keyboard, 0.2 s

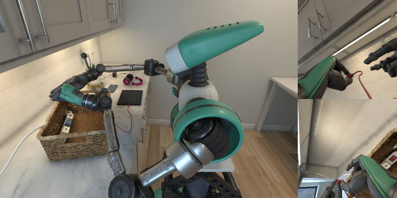R -395 315 698, -13 -2 -99, -89 44 11, 21, tips 15 22 124, 15 72 126, 6 44 75, -10 41 66, -21 39 60. L -394 318 612, -93 37 8, 38 92 12, 0, tips 16 -36 124, 16 -53 126, 7 -45 63, -10 -43 56, -22 -42 51. Base. Camera 1494, 0 47 88, 100 -1 0

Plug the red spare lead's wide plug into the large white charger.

R> d1 f5 s19 k3 e2 j2 x1
